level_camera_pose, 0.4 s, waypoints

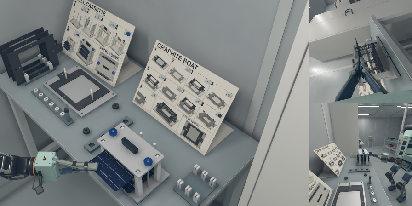R -201 1012 707, 100 0 -2, 0 100 0, 0. Base. Camera 1135, 1 70 71, 100 -1 0
R450753427600500498500600500000 B500500500

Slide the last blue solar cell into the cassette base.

R458753435600500499500600500000
